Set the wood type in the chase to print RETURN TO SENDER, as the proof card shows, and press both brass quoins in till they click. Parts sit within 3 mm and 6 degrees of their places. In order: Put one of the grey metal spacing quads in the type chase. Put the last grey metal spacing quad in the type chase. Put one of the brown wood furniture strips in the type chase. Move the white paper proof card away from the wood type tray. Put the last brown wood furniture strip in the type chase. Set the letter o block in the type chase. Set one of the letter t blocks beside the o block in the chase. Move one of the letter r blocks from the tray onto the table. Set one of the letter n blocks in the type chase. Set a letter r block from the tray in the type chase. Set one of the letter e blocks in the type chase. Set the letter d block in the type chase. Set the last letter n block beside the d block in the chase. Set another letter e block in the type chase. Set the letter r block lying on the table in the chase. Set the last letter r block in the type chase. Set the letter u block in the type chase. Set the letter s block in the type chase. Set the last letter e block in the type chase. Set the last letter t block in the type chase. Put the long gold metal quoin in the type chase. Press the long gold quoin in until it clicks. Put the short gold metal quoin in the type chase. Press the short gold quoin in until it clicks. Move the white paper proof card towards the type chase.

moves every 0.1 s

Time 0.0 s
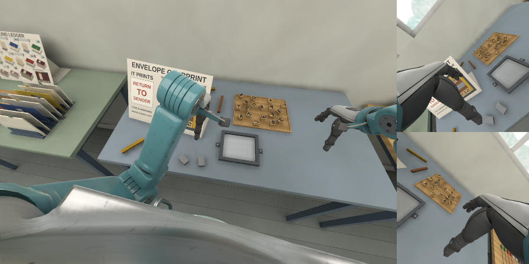C555 R598609329500600500523500597096t515488623i521606624m504606625e613587239 L499601333500600500477500403096t515512623i521394624m504394625e456607280 E513555

hold
E510493
E534478
E560461
E573452
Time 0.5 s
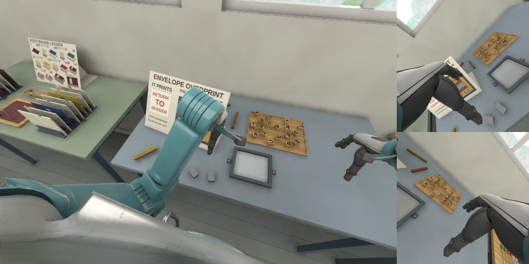C549 R612611310500600500538500592096t515488623i521606624m504606625e612588220 L514603330500600500462500408096t515512623i521394624m504394625e464609285 E523549

E562459
hold
hold
hold
hold
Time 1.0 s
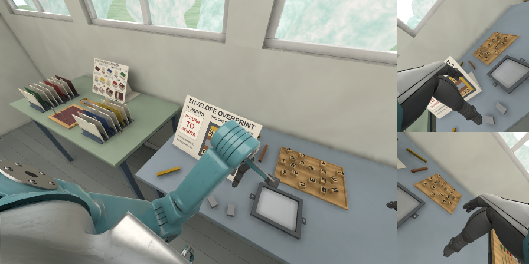C543 R623613288500600500553500585096t515488623i521606624m504606625e607590199 L530604325500600500447500415096t515512623i521394624m504394625e473611289 E532543

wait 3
E495500
E475500
E445500
E412500
E383500
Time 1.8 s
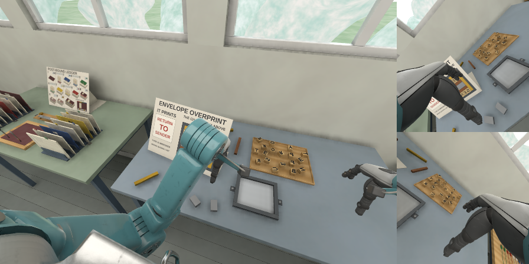C542 R610613311500600500536500593096t515488623i521606624m504606625e612590221 L512604329500600500464500407096t515512623i521394624m504394625e463611283 E521543

E364500
E357500
E362500
E379500
E406500
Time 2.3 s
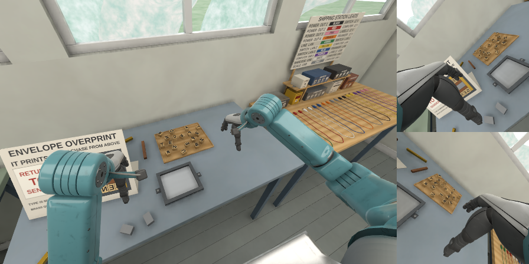C542 R521613369500600500459500591096t515488623i521606624m504606625e587590307 L439604312500600500541500409096t515512623i521394624m504394625e437611244 E476543

E441500
hold
hold
hold
hold
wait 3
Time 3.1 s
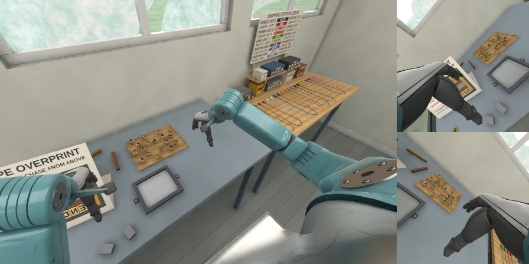C542 R501613371500600500446500584096t515488623i522605624m505606625e575590319 L428604303500600500554500416096t515512623i521394624m504394625e436611235 E467543

hold
Ri501500500m501500500
Ri502500500
Ri502500500m502500500
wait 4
R496501492500494500500t500501500i501495501m500498500 L493494504
R491503481500486500500t500507501i500490501m500493500 L483488510
R485513467500475500500t500512501i500486501m500488500 L467483518e471484519
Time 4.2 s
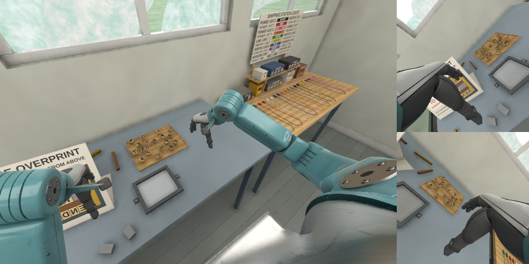C542 R499613367500600500438500579096t515490624i524600625m506604625e576590319 L425602304500600500554500416096t515512623i521394624m504394625e435609238 E467543

R480524456500467500500t500515501i500488500m500488500 L453481525e448475518
R477532451500463500500t500513500i500489500m500488500 L443479527e434468512
R476536450499462500500t500512500i500489500m500488500 L440479523e434463505
R477538449499462500500t500513500i500489500m500488500 L438478513e444465498
R478539450499462501500t500513500i500489500m500488500 L440477500e459473493
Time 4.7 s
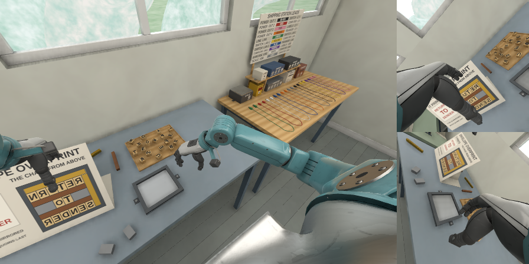C542 R487630342501600500403500525056t515511624i524581626m506584625e578594314 L397591316500600499554499416096t515512623i521394624m504394625e405592243 E467543

R478540451499463501500t500510500i500495500m500488500 L450477477
R478541452500464500500t500502500i500495500m500495500 L463479456
R480541456500467500500t500502500m500496500 L477484441e470498456
R482538461500471500500 L488488435e463492440
R487530473500479500500t501511498i500494499m500494498 L496493435e464486430
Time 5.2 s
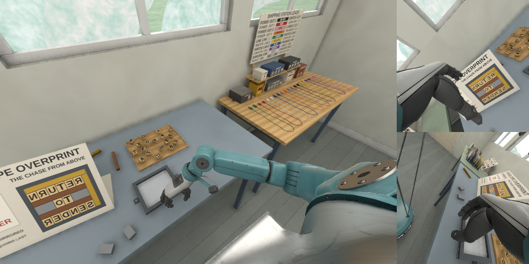C542 R478649320500600500405500469039t515519624i524573626m506574625e567600312 L380582297500600501554501416096t515512623i521394624m504394625e388588225 E467543

R493521484500488500500t500501500i500499500m500499500 L501496440e471482428
R498511493500495500500t500499500i500501500 L503501455e481482441
R500504498 L503504472e490487458
L501504487e496493478
hold
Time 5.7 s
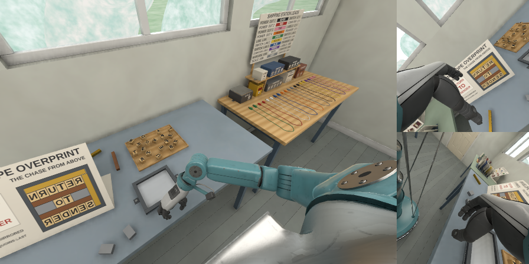C542 R475657314500600500411501454036t515521624i524572625m506572625e563602311 L380581273500600500554501416096t515512623i521394624m504394625e380581199 E467543

L500501500
hold
hold
B500499502
B501498508
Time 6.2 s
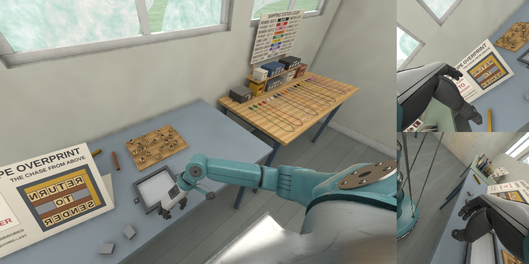C542 R475657314500600500411501454036t515521624i524572625m506572625e564602311 L380582273500600500554500416096t515512623i521394624m504394625e380580199 E467543

B502496517
B503493526
B505491534
B506489542
B507487550
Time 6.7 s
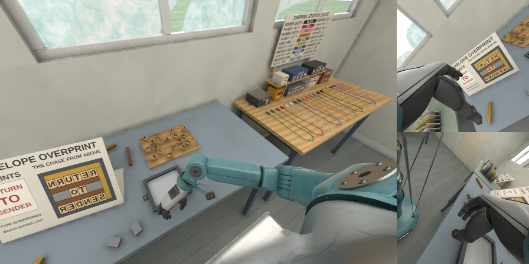C542 R475657314501600500411501454036t515521624i524572625m506572625e564602309 L380582273500600500554500416096t515512623i521394624m504394625e379580200 E467543

B508485557
B508483563
B509482568
B510481572
B511480575
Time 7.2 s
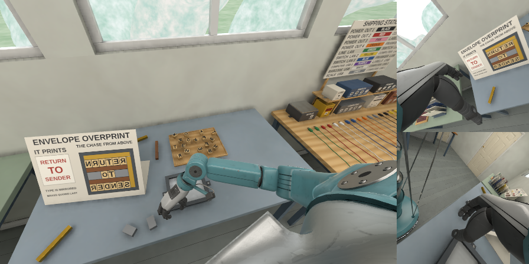C542 R475657314501600500411501454036t515521624i524572625m506572625e565602309 L380582273500600500554500416096t515512623i521394624m504394625e378581201 E467543

B511480578
B511480580
B511479581
B511479580
B511479578
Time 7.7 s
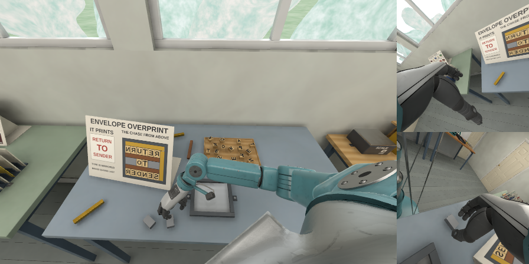C542 R475657314501600500411501454036t515521624i524572625m506572625e565602308 L380582273500600500554500416096t515512623i521394624m504394625e378581201 E467543

B511480576
B511481573
B510483568
B508484562
B507485557
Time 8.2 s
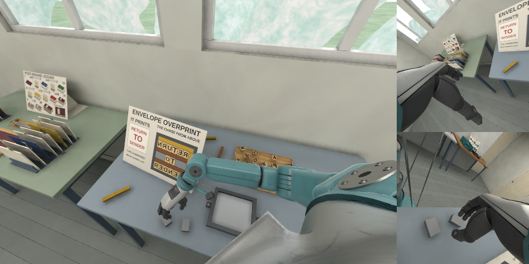C542 R475657314501600500411501454036t515521624i524572625m506572625e565602309 L380582273500600500554500416096t515512623i521394624m504394625e379581200 E467543

B507487550
B506489543
B505491535
B503493527
B502495518
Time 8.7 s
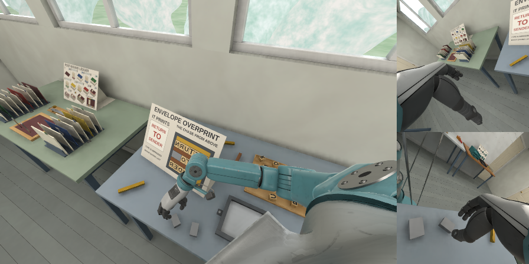C542 R475657314501600500411501454036t515521624i524572625m506572625e564602311 L380582273500600500554500416096t515512623i521394624m504394625e379581199 E467543

B501497509
hold
hold
hold
R500501500i500501500m500501500
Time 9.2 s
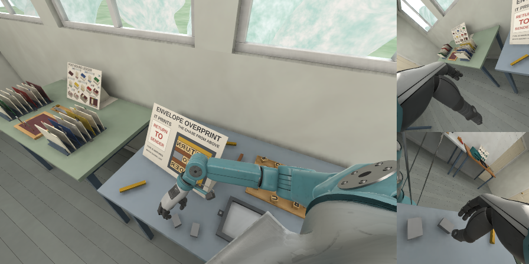C542 R475657314500600500411501454036t515521624i524572625m506572625e563602311 L380582273500600500554500416096t515512623i521394624m504394625e380580199 E467543

R498506499t500498500i500502500m500503500
R497511498i500502500
R496513498
R497512498
R498507499
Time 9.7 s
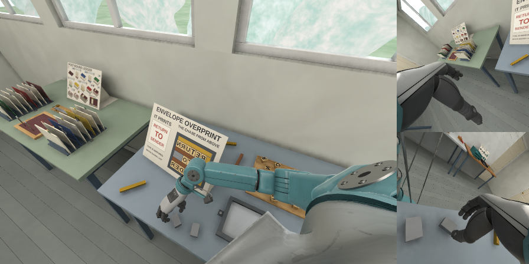C542 R473662313501600500411501454040t515519624i524574625m506575625e561604310 L380582273500600500554500416096t515512623i521394624m504394625e380580199 E467543

hold
R500500500
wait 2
R502512497500500501500
R504523494
R503524494
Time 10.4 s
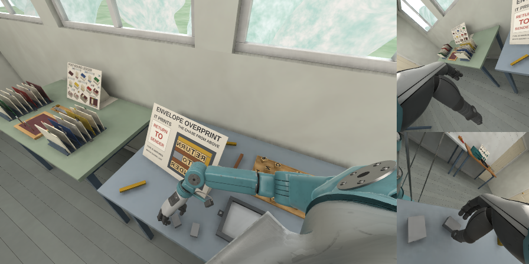C542 R474667312500600500411500454040t515519624i524574625m506575625e561605308 L380582273500600500554500416096t515512623i521394624m504394625e380580199 E467543

R501518497500501500500
R500510499
R500504500500500500500
hold
Rt500503500i500497500m500497500
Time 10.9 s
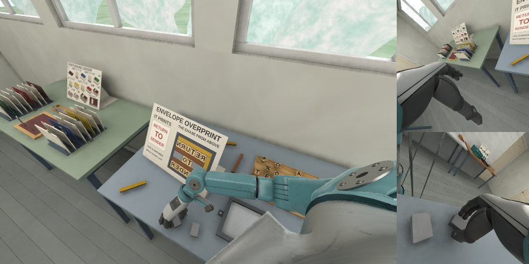C542 R474672311500600500411500454040t515519624i524574625m506575625e561606306 L380582273500600500554500416096t515512623i521394624m504394625e380580199 E467543

Rt500505500i500495500m500495500
Ri500495500m500495500
Rt500504500i500495500m500495500
Rt500503500i500495500m500495500
Rt500503500i500495500m500495500
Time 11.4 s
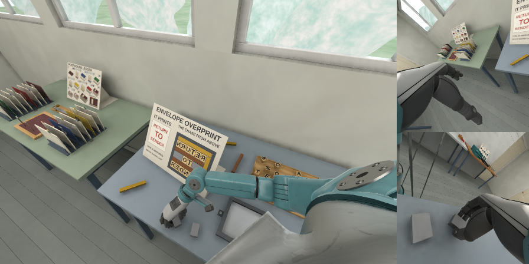C542 R474672311500600500411500454028t515525624i524567626m506568625e561606307 L380582273500600500554500416096t515512623i521394624m504394625e380580199 E467543

Rt500504500i500495500m500495500
Rt499500500i500499500m500499500
Rt500506499i500497499m500498499
Rt501512497i499495498m500495498
Rt502516496i499493498m500493497
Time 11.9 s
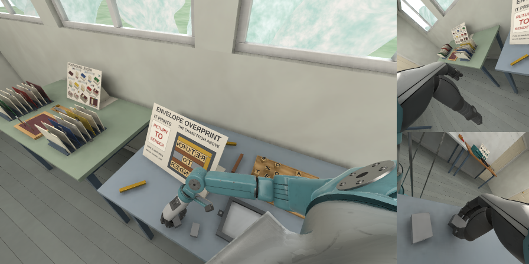C542 R474672311500600500411500454024t515526624i524565625m506565625e561606306 L380582273500600500554500416096t515512623i521394624m504394625e380580199 E467543

Ri499493498
Rt501516496i499491498m500492497
hold
hold
hold
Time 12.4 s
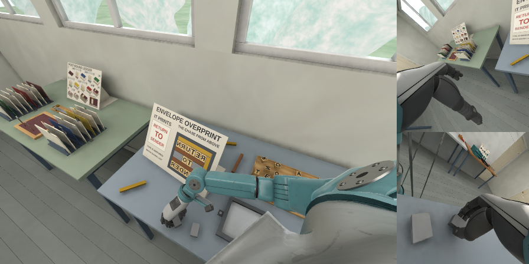C542 R474672311500600500411500454023t515526624i524564626m507565625e561606307 L380582273500600500554500416096t515512623i521394624m504394625e380580199 E467543

R500494500
R500488500
R500479501
R503473500500499500500
R520473501500494500500
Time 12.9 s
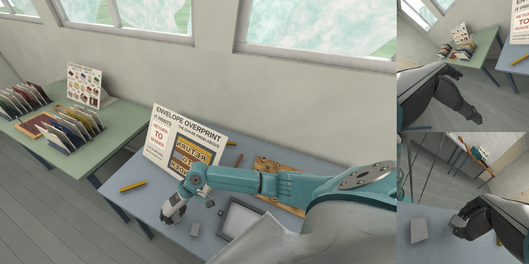C542 R475663311499600500412500453023t515526624i524564626m507565625e563604309 L380582273500600500554500416096t515512623i521394624m504394625e380580199 E467543

R540478501500488500500
R557485502499482500500
R565491502499479500500
R569497503499478500500
R570501502500477500500
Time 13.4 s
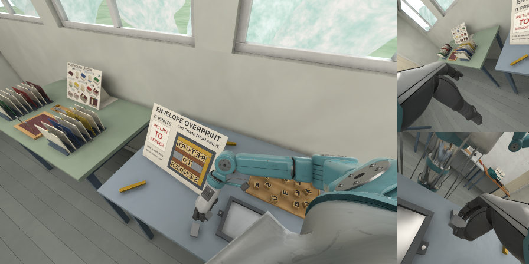C542 R507657313499600500432500426023t515526624i524564626m507565625e584591312 L380582273500600500554500416096t515512623i521394624m504394625e380580199 E467543

R567505502500478499500
R561508502499480499500
R544511502499486500500t503516496
R527512501500492500500
R512508500500496499500
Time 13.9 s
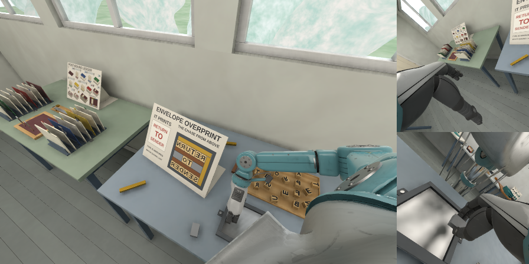C542 R530662313499600500454500411023t516526624i524564626m507564625e595580311 L380582273500600500554500416096t515512623i521394624m504394625e380580199 E467543

hold
hold
hold
R501502498
R502505497
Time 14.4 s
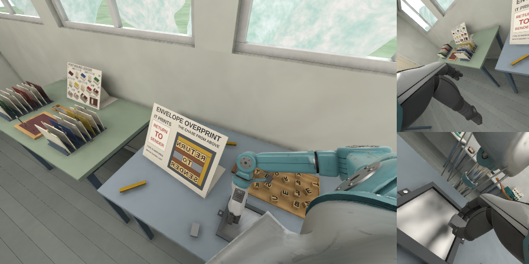C542 R531662313500600500455500411023t516526624i524564626m507564625e595581311 L380582273500600500554500416096t515512623i521394624m504394625e380580199 E467543

R502510498
R501514499
R500515500
R500513500
R498509501
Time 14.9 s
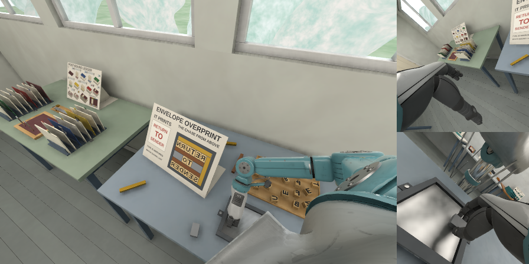C542 R531669313500600500454500411023t516526624i524564626m507564625e593584310 L380582273500600500554500416096t515512623i521394624m504394625e380580199 E467543

R497505501t501512497i499494498m499495498
R497501501t500504499i500498499m500498499
Rt500499500i500501500m500501500
Rt500499500i500501500m500501500
Rt500498500i500502500m500502500
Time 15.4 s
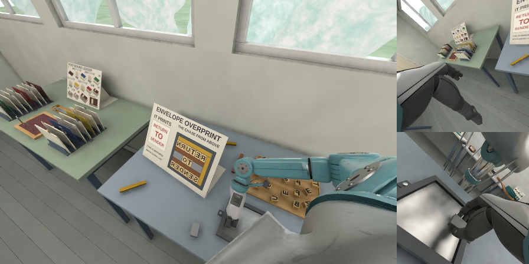C542 R530670313500600500455500411026t516524624i524566626m507566625e592585310 L380582273500600500554500416096t515512623i521394624m504394625e380580199 E467543

Rt500498500i500502500m500502500
Rt500496500i500504500m500504500
Rt500498500i500505500
R500497500t499500500i500503500
R500492500m500501500
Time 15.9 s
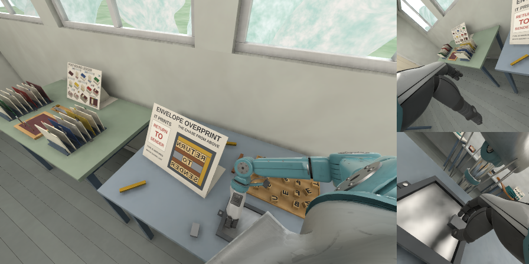C542 R530669313500600500454500411034t515522624i524571626m507570625e592585310 L380582273500600500554500416096t515512623i521394624m504394625e380580199 E467543

R500485500
R500478500
R493476499500507500500t500499500i500501500m500502500
R480478496500521500500
R468483493500533500500
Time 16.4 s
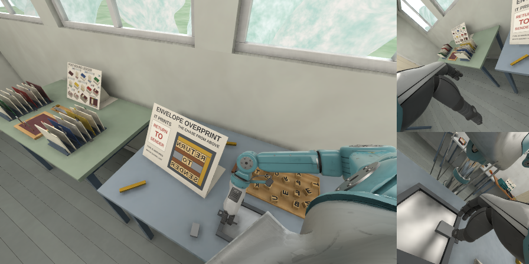C542 R525658312500600500438500422035t515522624i524572626m507572625e596580311 L380582273500600500554500416096t515512623i521394624m504394625e380580199 E467543

R460490492500541500500
R457496491500545500500
R456501490500546501500
R457504490500544501500e491537468
R458507491500542501500e483550453
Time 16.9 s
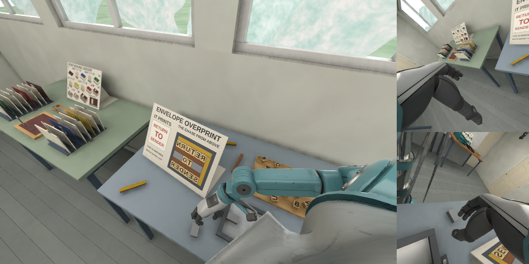C542 R505657308501600499402501481035t515522624i524572626m507572625e595589302 L380582273500600500554500416096t515512623i521394624m504394625e380580198 E467543

R465510494501537501500e478548449
R476512496501527500500
R487511498501515500500
R495507499501506500500
hold
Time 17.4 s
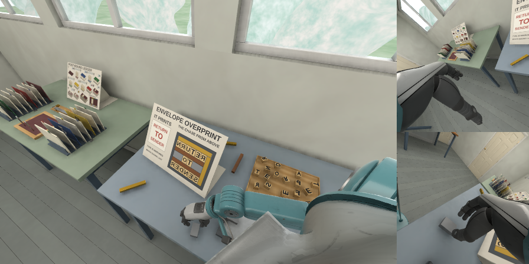C542 R494662306500600500403500523035t515522624i524572626m507572625e587604285 L380582273500600500554500416096t515512623i521394624m504394625e380580199 E467543

hold
hold
R499512497
R498523493
R499524494
R500518497t500503500i500496500m500497500
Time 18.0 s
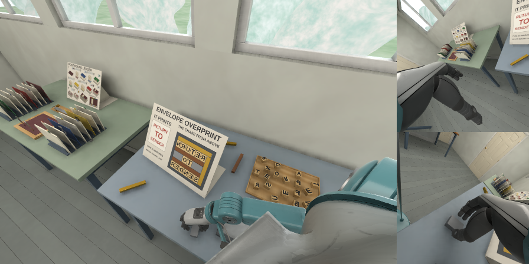C542 R493669304500600500403500523035t515522624i524572626m507572625e586606283 L380582273500600500554500416096t515512623i521394624m504394625e380580199 E467543

R500510499t500506500i500494500m500495500
R499503499i500494500m500495500
Rt500505500i500494500m500495500
R500500499t500499500i500499500m500495500
Rt500501500i499498500m500499500
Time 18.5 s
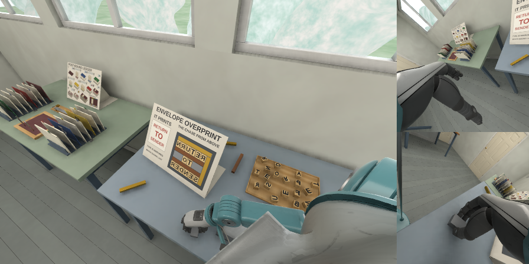C542 R493671303500600500403500522025t515525625i524566626m507566626e585606282 L380582273500600500554500416096t515512623i521394624m504394625e380580199 E467543

Rt501508498i499496499m500498499
Rt501515496i499493498m499496498
Rt502518495i499492497m499493497
Ri499491497
R500497500m500493497
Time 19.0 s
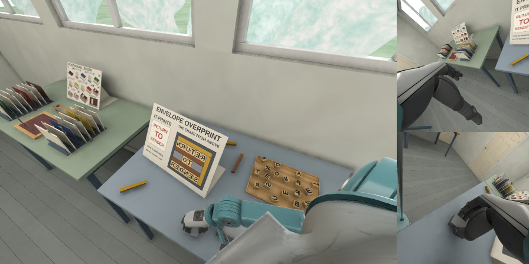C542 R493672303500600500403500522023t515527624i524565625m506566625e585606282 L380582273500600500554500416096t515512623i521394624m504394625e380580199 E467543

R500491500
R500484500
R500476500
R511473500500493500500
R531475500500480500500
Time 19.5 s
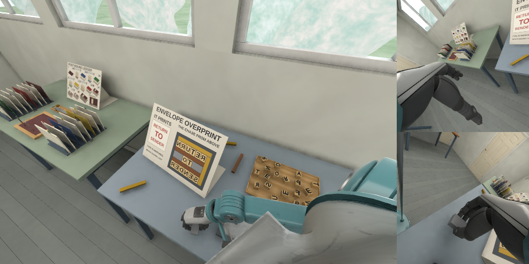C542 R495662303500600500402500519023t515527624i524565625m507566625e589603285 L380582273500600500554500416096t515512623i521394624m504394625e380580199 E467543

R549481499500468500500
R559488499499461500500
R563494499499459499500
R561498502500462499500
R558500502499464500500
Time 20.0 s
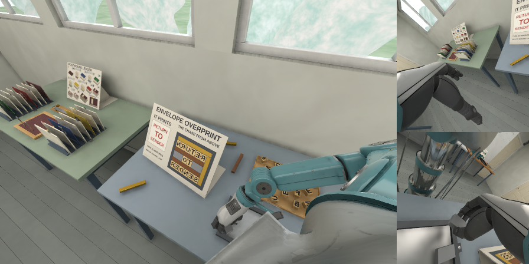C542 R521656302501600501408501461023t515527624i524565625m507565625e604570308 L380582273500600500554500416096t515512623i521394624m504394625e380580198 E467543

R559503501499462500500
R562507500499460500500
R551510499499466500500
R534512499499478500500
R518510499500488500500
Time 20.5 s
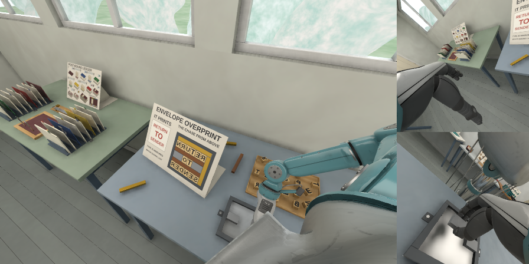C542 R550660303500600500451500413023t515527624i524565625m507565625e606561310 L380582273500600500554500416096t515512623i521394624m504394625e380580199 E467543

hold
hold
hold
R499509500500500499500
R499517500
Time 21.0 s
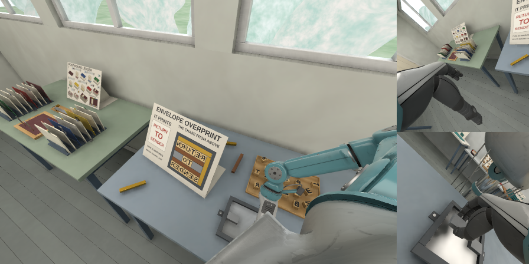C542 R552662303500600500454500411023t515527624i524565625m507565625e606563310 L380582273500600500554500416096t515512623i521394624m504394625e380580199 E467543

R500519500
R500515500
R500510499
R500505500t501512497i499493498m500495498
R500501500t500504499i500498499m500498499
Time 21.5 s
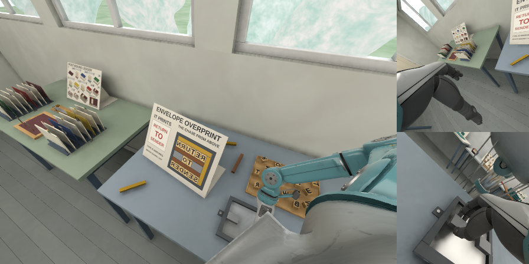C542 R552669302500600500454500411023t515527624i524565625m507566625e604570308 L380582273500600500554500416096t515512623i521394624m504394625e380580199 E467543

R500499500t500499500i500501500m500501500
Rt500499500i500501500m500501500
Rt500499500i500502500m500502500
Rt500498500i500503500m500502500
Rt500497500i500503500m500503500
